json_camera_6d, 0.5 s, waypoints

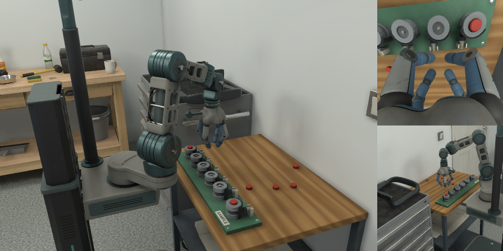R 98 69 1374, 3 92 39, 52 -34 78, 35, tips 0 -27 157, 27 0 157, 0 27 157, -27 0 157. Base. Camera 714, -3 -92 -39
{"arm": {"position": [0.098, 0.069, 1.374], "rotation": [-0.856, -0.178, 0.486, 0.517, -0.344, 0.784], "gripper": 0.035, "thumb": [0.000, -0.027, 0.157], "index": [0.027, 0.000, 0.157], "middle": [0.000, 0.027, 0.157], "ring": [-0.027, 0.000, 0.157]}, "base": [0.000, 0.000, 0.000]}

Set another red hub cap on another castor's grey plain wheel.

{"arm": {"position": [0.273, 0.116, 1.282], "rotation": [-0.856, -0.174, 0.487, 0.516, -0.347, 0.783], "gripper": 0.035, "thumb": [0.000, -0.027, 0.157], "index": [0.027, 0.000, 0.157], "middle": [0.000, 0.027, 0.157], "ring": [-0.027, 0.000, 0.157]}, "base": [0.000, 0.000, 0.000]}
